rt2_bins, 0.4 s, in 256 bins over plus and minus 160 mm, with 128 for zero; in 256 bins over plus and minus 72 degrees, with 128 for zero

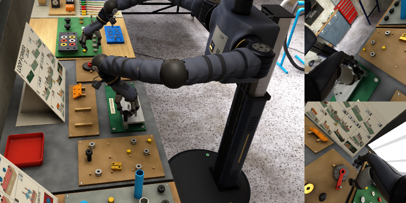R 621 -367 111, 0 0 -100, 99 16 0, 42, tips 15 18 124, 24 75 125, 6 75 125, -10 40 66, -21 39 60. L 518 133 81, -1 0 -100, 90 -43 0, 18, tips 17 -29 124, 24 -63 125, 6 -62 125, -10 -43 56, -22 -42 51. Base. Camera 685 1109 890, -21 -77 -60, -97 21 8

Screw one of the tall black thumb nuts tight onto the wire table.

0 128 128 128 128 128 128 145 128 128 128 128 128 128 128 128 128 128 128 128 128 128 128 128 128 128 128 128 179 180 128 134 128 128 122 128 128 121 128 128 129 130 128 128 128 128 128 128
